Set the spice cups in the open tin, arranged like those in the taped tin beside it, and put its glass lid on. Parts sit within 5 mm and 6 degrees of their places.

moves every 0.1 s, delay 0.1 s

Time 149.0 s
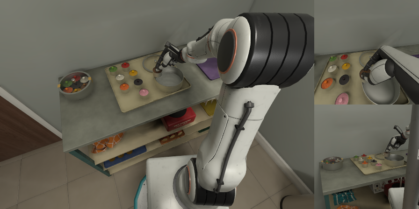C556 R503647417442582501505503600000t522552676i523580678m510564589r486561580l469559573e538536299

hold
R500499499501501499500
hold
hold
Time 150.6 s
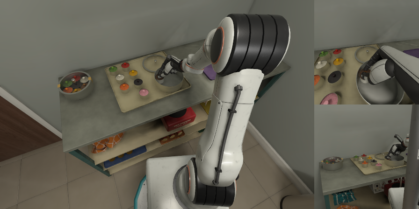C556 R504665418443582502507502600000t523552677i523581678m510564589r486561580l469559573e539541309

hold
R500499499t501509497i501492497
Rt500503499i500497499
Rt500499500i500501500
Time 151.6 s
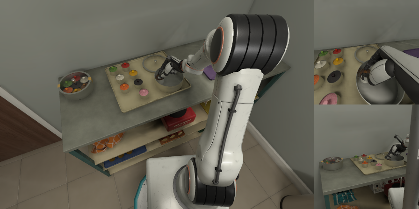C556 R504665418443582502507502600004t523549677i523584678m510564589r486561580l469559573e539541309

R500488499
R498477498t500498500i499500500m500498504r500498503l501498503
R491468497500498500500t499499500m500497505r500498506l501498505
R481467495500495500500i500501500m499499509r500499504l500499504
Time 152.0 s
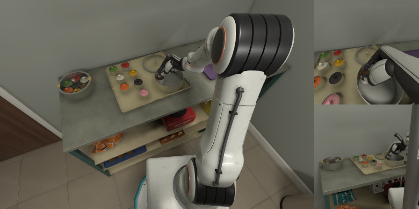C556 R503658418443582502507502600004t523547677i522584678m510562591r486560582l469558574e538538304

R469475493500492500500t499500500i500501500r500496505l501497504
R459487491500489500500m500500504r500497505l501497505
R452495491500486500500m500500503r500498505
R453499491500485500500m500500503
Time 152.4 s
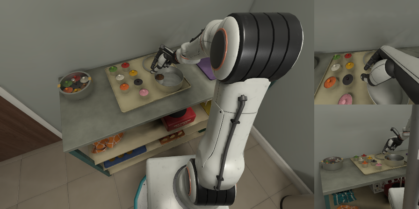C556 R491650416443582496496502600005t522547677i522585678m509561599r486556588l469555580e535537302

R454500490500486501500m500500503r500500503l501501502
R457499490500489501500m500500503
R462498492500491501500m500500503r500501502l501501502
R471499493500494501500m500501503r500501502
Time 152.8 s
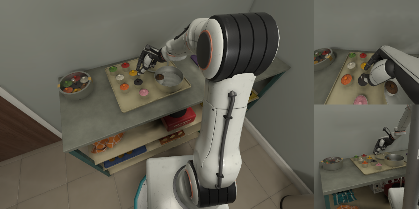C556 R471650411445582485476502597005t522547677i522585678m509561602r486556592l470555583e530539305

R486499496l500500501
R496499498
hold
hold
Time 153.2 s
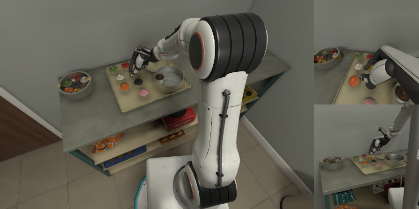C556 R463650409446582482471502596005t522547677i522585678m509562605r486557594l470555584e528540306

R494504493
R485510487
R478516482
R478520482
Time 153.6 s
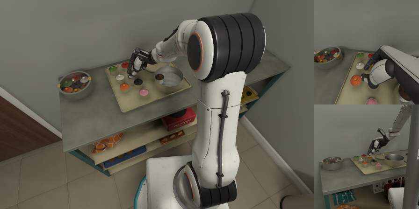C556 R458653406446582482471502596005t522547677i522585678m509562605r486557594l470555584e526540306

R482523484
R487523489
R493519494
R497513496
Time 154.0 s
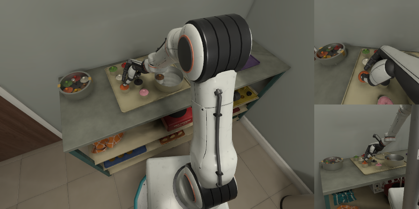C556 R451663400446582482471502596005t522547677i522585678m509562605r486557594l470555584e522542309

R500506498
hold
Rt499500500
Rt499503500i500498500
Rt499505500i500496500
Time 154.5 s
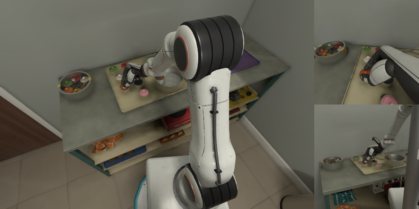C556 R450666400446582482471502596005t522547677i522585678m509562605r486557594l470555584e522543310

Rt499505500i500496500
Rt499501500i501496500
Ri501495500
Rt499505499i500496499r500500499
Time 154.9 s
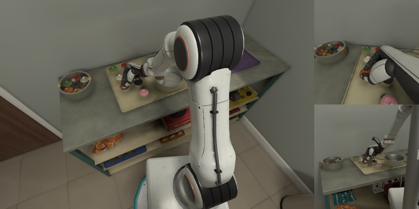C556 R450666400446582482471502596000t523550677i523581678m509562605r486557594l470555584e522543310

R501500499t500511497i501493497m500500496r500500496l501501497
Rt500515496i501490496m500499495l501501496
Rm500500495r500500496
Ri502488496m500500495r500500496l501501496
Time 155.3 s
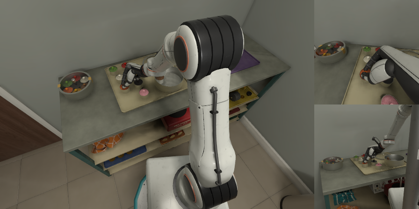C556 R450666400446582482471502596000t523553677i523581678m509562600r486557590l470556581e522543310

Rm500500496r500500496
Rm500500496r500501496l500501497
Rm500500496r500501496l500501497
R501498499
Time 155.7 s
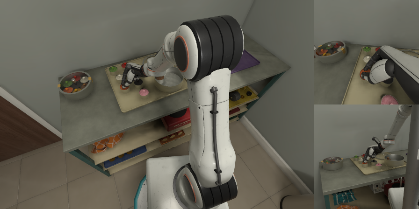C556 R450666400446582482471502596000t523553677i523580678m509562595r486558585l470558576e522543310

R501489499m500500496r499501496l500501497
R501478500t500510497i502490497m500500496l500501497
R502466500t501509497i501491497m500501496r499501497
R507461501t501510497i501490497r500502498
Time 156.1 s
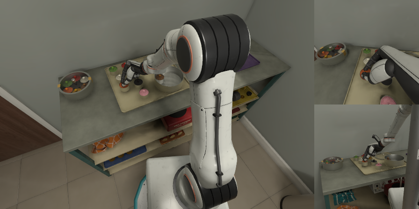C556 R450660400446582482471502596000t522553677i523581678m510562591r486558581l469559573e523541307

R520463506500500500500t502511496i502489496m500501499
R534471512500501500500t502512496i502488496r500502499
R543483516500502500500
R548493517500503500500
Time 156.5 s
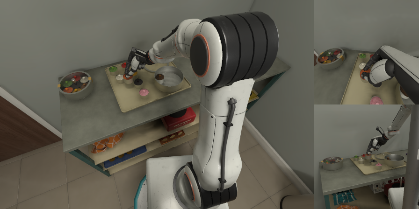C556 R463646405445582484473501596000t522553676i523580678m510564589r486560579l469559572e529537300

R549499517499504500500
R548500517499504500500
R548500518500504500500
R549499518500504500500
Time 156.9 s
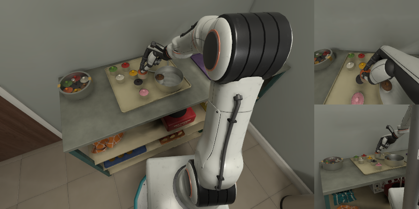C556 R484646413444582487479502598000t522553676i523580678m510564589r486560579l469559572e535538303

R549499517500504500500
R548499517501504499500
R548499517500504499500
R548499517500504499500
